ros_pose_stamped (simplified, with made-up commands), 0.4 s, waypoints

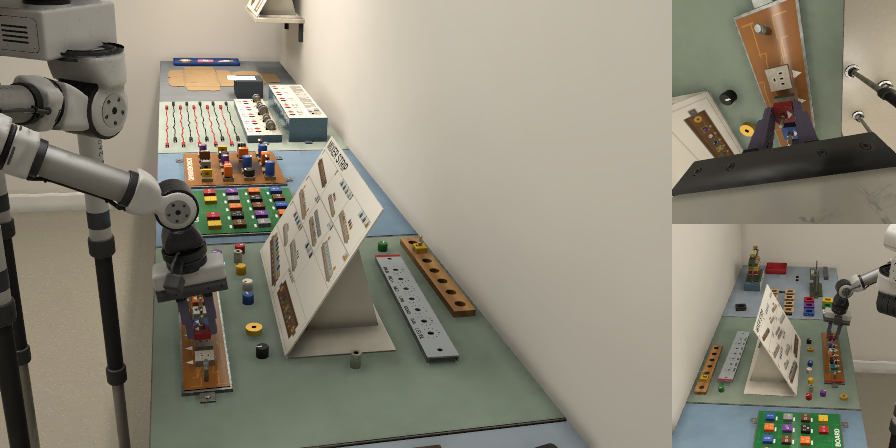R 541 -163 50, 13 9 -99, -85 -50 -15, 27. Base. Camera 1043 -1067 670, -27 88 -39, 95 31 4
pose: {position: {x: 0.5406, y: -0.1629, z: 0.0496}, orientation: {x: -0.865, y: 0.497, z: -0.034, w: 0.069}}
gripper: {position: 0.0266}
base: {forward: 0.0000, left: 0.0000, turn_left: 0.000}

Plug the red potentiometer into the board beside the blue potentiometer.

pose: {position: {x: 0.5405, y: -0.1630, z: 0.0436}, orientation: {x: -0.865, y: 0.497, z: -0.035, w: 0.068}}
gripper: {position: 0.0000}
base: {forward: -0.0002, left: 0.0001, turn_left: 0.000}
